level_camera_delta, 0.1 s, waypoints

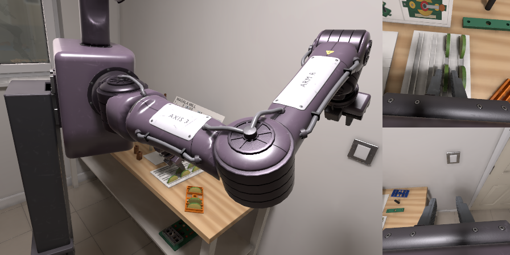R 425 193 602, 55 62 56, 71 0 -70, 37. L 16 672 1035, 45 79 42, 68 0 -73, 17. Base. Camera 721, 4 40 92, 99 -10 0

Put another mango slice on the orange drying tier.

R500500500499499501500 L500510499499500500500 B500500500
